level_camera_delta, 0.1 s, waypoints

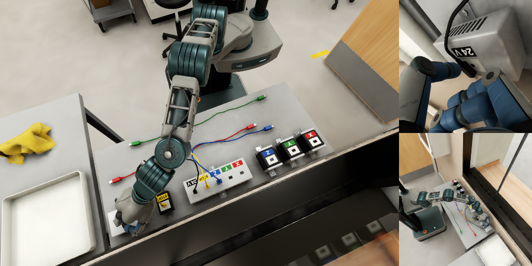R -262 641 -36, -53 72 -44, 64 0 -77, 23, tips 0 -22 157, -17 0 122, 0 20 158, 23 0 94. Base. Camera 717, -4 92 38, 100 4 0

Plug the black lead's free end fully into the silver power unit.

R501485500500499500500t500500500i492500486m500501500r501500504 B500500500
